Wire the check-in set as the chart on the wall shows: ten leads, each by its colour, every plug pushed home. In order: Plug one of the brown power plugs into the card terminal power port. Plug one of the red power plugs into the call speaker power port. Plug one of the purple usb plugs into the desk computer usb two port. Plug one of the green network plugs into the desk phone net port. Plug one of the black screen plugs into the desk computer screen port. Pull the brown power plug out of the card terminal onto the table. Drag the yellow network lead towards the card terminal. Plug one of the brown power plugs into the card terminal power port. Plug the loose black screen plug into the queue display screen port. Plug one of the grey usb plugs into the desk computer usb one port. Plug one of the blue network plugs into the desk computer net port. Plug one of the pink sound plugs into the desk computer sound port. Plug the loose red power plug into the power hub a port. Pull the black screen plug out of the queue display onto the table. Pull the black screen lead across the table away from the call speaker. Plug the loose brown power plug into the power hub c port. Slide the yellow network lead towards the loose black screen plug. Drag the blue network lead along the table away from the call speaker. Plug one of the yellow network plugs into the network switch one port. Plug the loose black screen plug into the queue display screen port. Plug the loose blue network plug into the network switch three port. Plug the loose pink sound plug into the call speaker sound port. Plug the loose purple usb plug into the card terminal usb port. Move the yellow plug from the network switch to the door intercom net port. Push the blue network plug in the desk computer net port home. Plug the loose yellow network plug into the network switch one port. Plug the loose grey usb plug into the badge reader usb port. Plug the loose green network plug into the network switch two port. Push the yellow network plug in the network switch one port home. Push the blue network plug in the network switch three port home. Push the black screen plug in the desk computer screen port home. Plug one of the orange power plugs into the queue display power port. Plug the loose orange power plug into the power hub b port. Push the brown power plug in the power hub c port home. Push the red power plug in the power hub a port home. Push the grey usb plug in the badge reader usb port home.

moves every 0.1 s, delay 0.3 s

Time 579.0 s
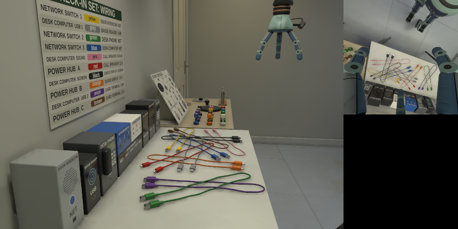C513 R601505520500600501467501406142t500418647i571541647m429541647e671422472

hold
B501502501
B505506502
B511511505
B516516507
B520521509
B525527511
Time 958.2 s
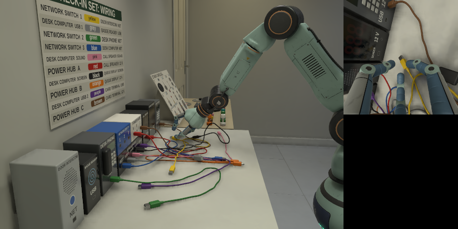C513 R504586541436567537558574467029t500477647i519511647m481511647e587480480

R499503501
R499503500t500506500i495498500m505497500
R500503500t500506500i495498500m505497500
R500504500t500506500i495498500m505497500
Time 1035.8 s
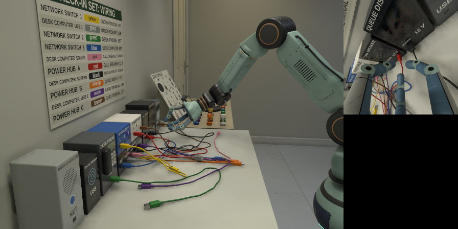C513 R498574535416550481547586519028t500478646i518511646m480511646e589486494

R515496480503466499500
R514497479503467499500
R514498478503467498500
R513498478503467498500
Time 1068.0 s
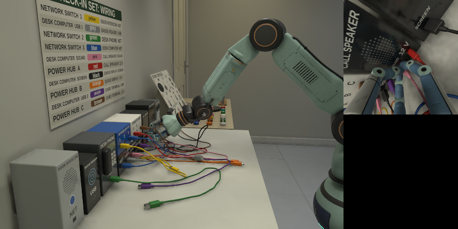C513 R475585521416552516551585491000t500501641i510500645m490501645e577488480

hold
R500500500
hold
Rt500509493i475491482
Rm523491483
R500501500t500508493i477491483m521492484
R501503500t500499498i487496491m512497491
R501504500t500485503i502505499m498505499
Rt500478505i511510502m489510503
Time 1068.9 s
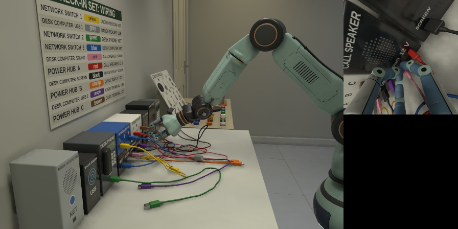C513 R475584521416552516551585491000t500501641i510500645m490501645e577488480

Rt500479506i511510504m489510504
Rt500489503i507510503m492508503
Rt500496502i504508502m498504501
R501500500m501501500
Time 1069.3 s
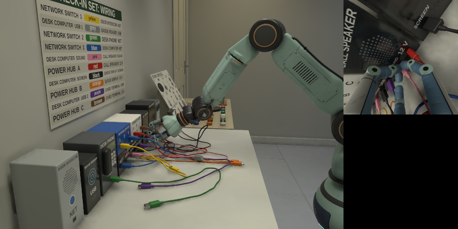C513 R476586521416552516551585491017t500484644i516505645m484507645e577488480

R502500500t500496503i502505501
R503499500
R505498499i501502500
R508497498
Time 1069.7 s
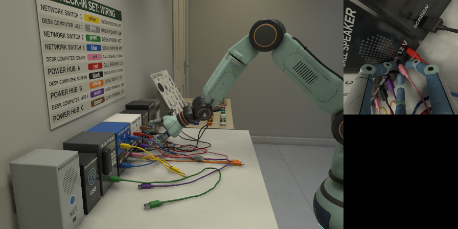C513 R476586521416552516551585491028t500480645i519511647m480512647e577488480

R511495498t500501500i500499500m501499500
R513490498
R513488498t500502499i499498500
R508492499
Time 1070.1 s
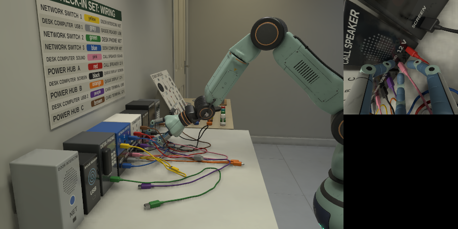C513 R479584520416552516551585491030t500477647i519513647m481511647e579485479

R502498500
Ri499499500
hold
R499501500t500501500i499499500m501500500
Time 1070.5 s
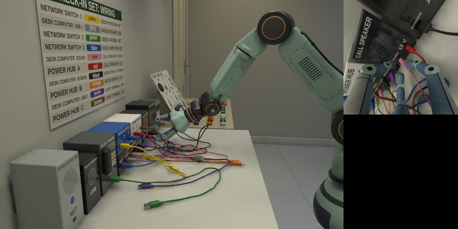C513 R483581519416552516551586491027t500479647i519512647m481511647e583482477

R495506500500500499500
R491510501500500498500
R490511501
R491508501500500499500
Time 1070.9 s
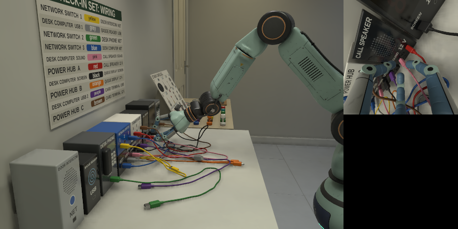C513 R483581519416552516551585491026t500480646i518511647m482510647e582483478

R493506500
R494504501
hold
R498501500
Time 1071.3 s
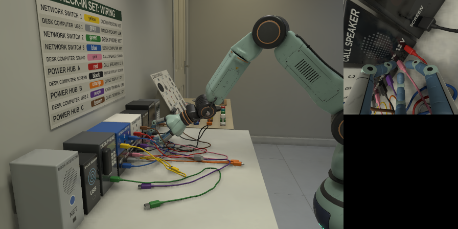C513 R479585520417554516553584491025t500480646i518510647m482510647e578486479

R499500500t500502500i497498500m502498500
Rt500505500i495497500m505497500
hold
Rt500505500i495497499m505497499
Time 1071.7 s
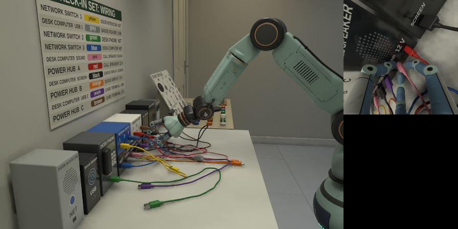C513 R477586520417554516553584491024t500481646i517510647m483510647e578487479

Rt500505500i495497499m505497499
Rt500505500i499499499m502499500
Rt500502500i498499499
Rt500510494i485492491m514492491
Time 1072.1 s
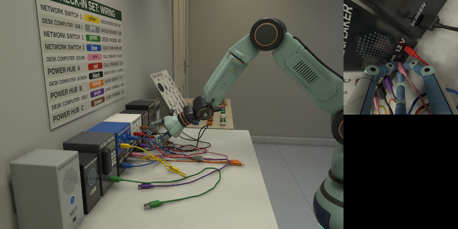C513 R477586520417554516553584491013t500486647i513508647m487507647e578487479

Rt500518488i474485482m525486482
Rt500523484i469482475m530483475
Rt500521486m529485477
Rt500520487i470484476
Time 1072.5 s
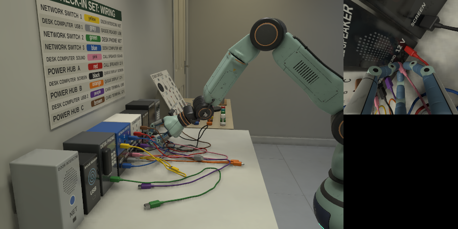C513 R477586520417554516553584491008t500490646i512506646m489506646e578487479

Rt500519488m529488478
hold
hold
hold
hold
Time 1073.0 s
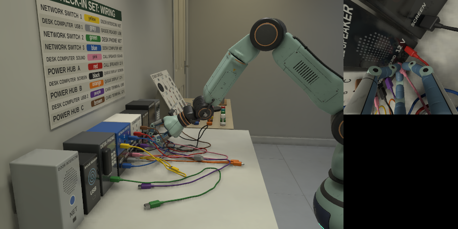C513 R477586520417554516553584491005t500492644i511505646m489503645e578487479

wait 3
Rm530489478
hold
hold
R499499500t500521486i467482471m533487474
R498498501t500523484i465481468m535486471
R497499500i465481467m535486470
R496500500i464481467
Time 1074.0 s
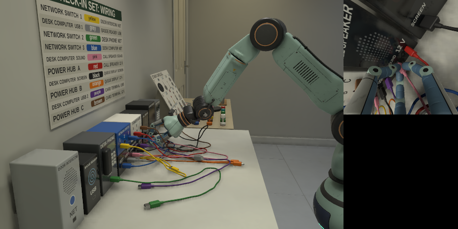C513 R477586520417554516553584491005t500492644i511505646m489504645e578487479

R496501500t500520486
R496501501i462488468m533481469
R496502502t500518486i466493473m530476470
Rt500516488i468494475m525477473
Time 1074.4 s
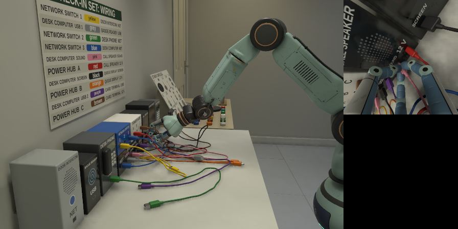C513 R476585520417554516553584490003t500496642i512498644m492509645e577487479

R496502505i468494476
Rm525477474
R495502505
R495503505
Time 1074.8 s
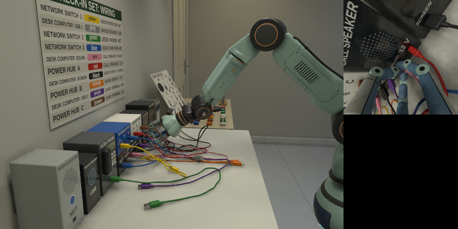C513 R475585519417554516553584491000t500499640i509492641m498510643e577488479

R495504506t500513491i471497478m524475473
R495504507
R495504508
R495504508m524474473
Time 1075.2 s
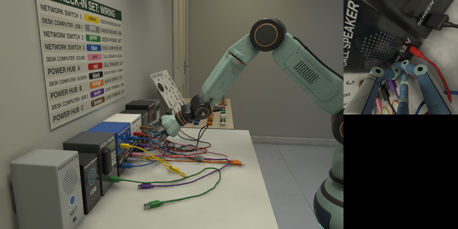C513 R475585519417554516553584490002t500502638i506489639m499512643e577488479

R494503508
Rt500512492
R495504507500500500500
R495505506t500511493
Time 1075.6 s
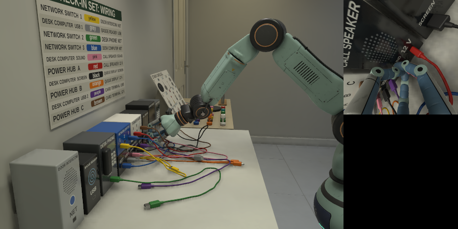C513 R474585519417554516553584490002t500503637i505490640m499513643e577488479

R499505506
R502505507t500512492i470495476m525473473
R502505507t500513492
Rt500514491m526473472
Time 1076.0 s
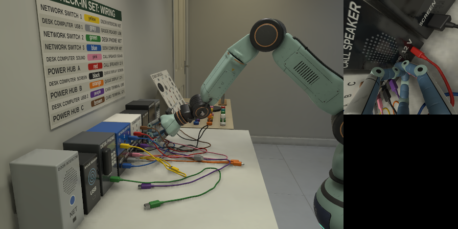C513 R474585519417554516553584490002t500503637i506491640m499513643e577488479

Ri469495475
hold
R499501501500500500500t500515490m527473471
Ri469495474
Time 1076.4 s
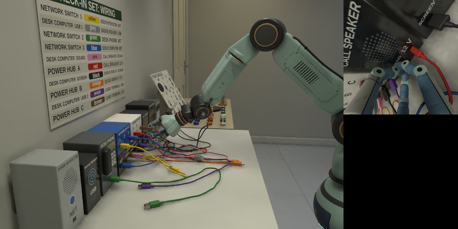C513 R474585519417553515552585490002t500503639i506490641m499512643e577488479

hold
R500502504i468494474m526472471
R500500501500500500500t500515489m526471470
Rt500516489i466493472m527470470
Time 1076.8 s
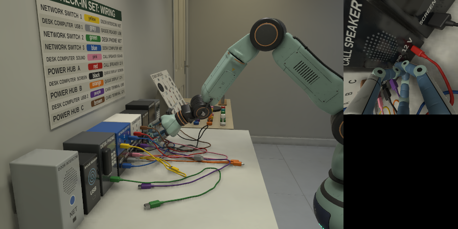C513 R474584518417553515552585490003t500504639i505491641m501513643e577487479

Rt500518489i464491469m528470469
Rt500518488i463490468m528469469
Rt500519487m528468467
Rt500519486i462489466m529468466
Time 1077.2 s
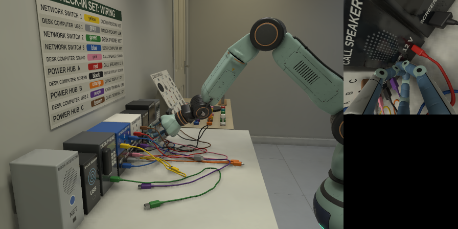C513 R474584518417553515552585490004t500505640i506492644m503514644e577487479

R500501503t500520485i463488466m529469466
R500503506t500514488i469491474m524472473
R501506510500500499500t500494500i489502491m506483490
R501505510t500477505i509513501m486495500
R500503508501501499500t500476506i513517502m481500502
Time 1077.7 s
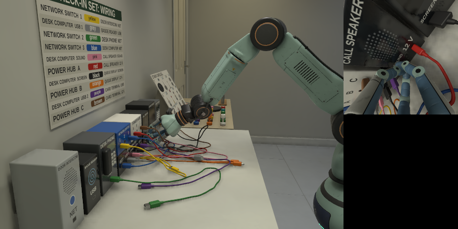C513 R474585518417553515552585490004t500506641i506492645m503514645e577487479

Rt500475508
Rt500472508i502514502m492499501
Rt500441503i488500498m508492497
R498499501t500471506i501505501m497499500
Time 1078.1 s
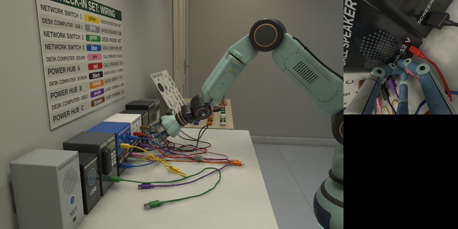C513 R475585520417554516553584490013t500487645i516499645m489511646e577488479

Rt500498500i504505501
Ri508506501m492504501
Rt500501501i505504501m497502501
Rt500496502i504502500m499500500
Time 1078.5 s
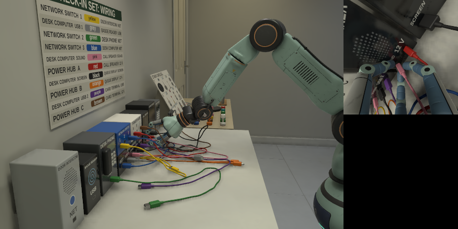C513 R477587520418555516554584490021t500476647i514508646m487508646e577488480

R498501500t500494503
R499501500t500493503i502500500
R501500500t500492504
R503499499t500492504i501500501
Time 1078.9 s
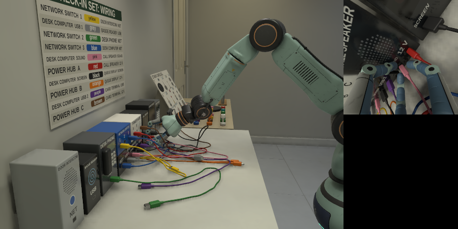C513 R475586520417554516553584490025t500483644i519512646m482511647e577488480

R506497499t500492504
R509495499i500500501
R512491498i499499500
R513488497t500503498
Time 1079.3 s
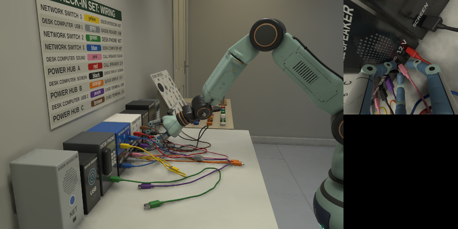C513 R477586520417554516553584490028t500479647i520512647m482510646e578487479

R509491498t500504498i498499499
R504497499t500504498
R500500500
hold
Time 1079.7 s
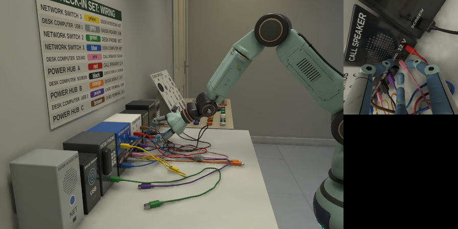C513 R482581519417554516553584490029t500476648i520511647m482510646e582483477

hold
R500499500t500502499i498499499m502499499
R500498500t500506498i493496497m508496497
Rt500503499i497498499m503498499
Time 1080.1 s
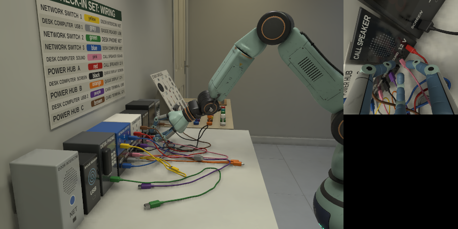C513 R482581519417554516553584490027t500479647i518511646m482510646e582483477

R501499500t500506498i493496497m507496497
R506496499t500497501i503502502m496502502
R512492498
R514490497t500496502
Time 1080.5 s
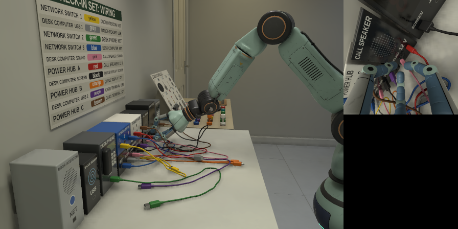C513 R482581519417554516553584490016t500483645i513508644m487508644e583482477

R514489497
R514489498
R514489498
R514489497
